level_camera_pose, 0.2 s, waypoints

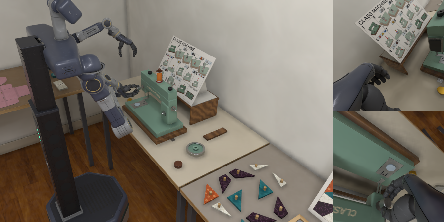R -171 923 1617, 84 0 54, -14 97 22, 18, tips 15 30 124, 24 63 125, 6 64 125, -10 43 56, -22 42 51. L -249 827 1892, 3 99 -11, -100 3 -4, 69, tips 15 -5 124, 21 -89 126, 4 -89 126, -13 -89 122, -27 -89 109. Base. Camera 1879, 0 56 83, 100 -1 0
R457731654584500554486597522018t500500500i500500500m500500500r500500500l500500500 L438707723503599489400503496069t500500500i500500500m500500500r500500500l500500500 B500500500

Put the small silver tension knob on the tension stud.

R458731655584500554486597522003t501516495i498493497m501492497l501499501 Lr500499500l500501500
